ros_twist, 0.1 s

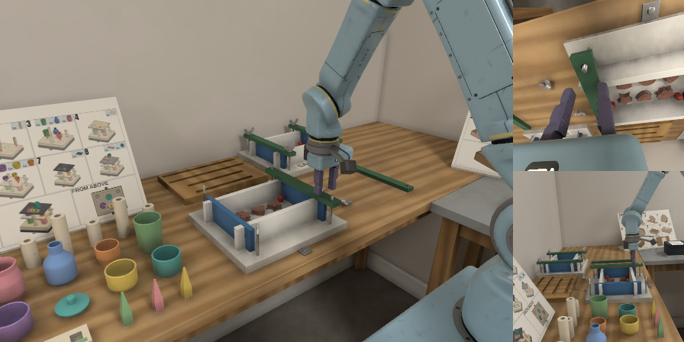R 476 -11 900, 0 0 -100, -1 100 0, 33. Camera -42 525 1251, 75 -53 -39, -58 -82 -1

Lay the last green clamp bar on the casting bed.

twist: {linear: {x: 0.016, y: -0.195, z: 0.010}, angular: {x: 0.00, y: 0.00, z: 0.00}}
gripper: {position: 0.036}
